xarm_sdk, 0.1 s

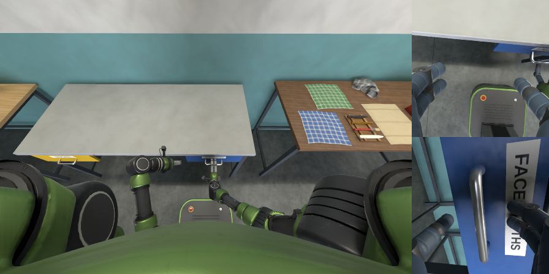R 433 -54 687, 99 0 -16, 16 0 99, 69, tips 0 -44 146, 12 42 147, -12 42 147. L 362 199 918, 40 0 -92, -1 -100 0, 89, tips 0 54 145, 12 -53 147, -12 -53 147. Base. Head 0 60. Camera 98 0 1657, 50 0 -87, 0 -100 0
right.set_servo_cartesian([433.3, -54.4, 686.8, 99.0, 0.2, 89.9])
right.set_gripper_position(468)
right.move_thumb(0.0, -44.2, 145.7)
right.move_index(11.5, 42.3, 146.7)
right.move_middle(-11.5, 42.3, 147.1)
left.set_servo_cartesian([362.3, 198.5, 917.5, -179.9, -23.7, -0.5])
left.set_gripper_position(601)
left.move_thumb(0.0, 53.7, 145.4)
left.move_index(11.5, -52.5, 146.7)
left.move_middle(-11.5, -52.6, 146.7)
base.move(0.0, 0.0, 0.0)
head.move(0.0, 60.0)

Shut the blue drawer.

right.set_servo_cartesian([407.8, -54.2, 687.4, 98.9, 0.2, 89.9])
right.set_gripper_position(603)
right.move_thumb(0.0, -53.9, 145.4)
right.move_index(11.5, 52.7, 146.3)
right.move_middle(-11.5, 53.2, 146.5)
left.set_servo_cartesian([362.2, 198.5, 917.6, -179.9, -23.8, -0.5])
left.set_gripper_position(602)
left.move_thumb(0.0, 53.1, 145.3)
left.move_index(11.5, -53.2, 146.6)
left.move_middle(-11.5, -52.7, 146.5)
base.move(-0.1, 0.0, 0.0)
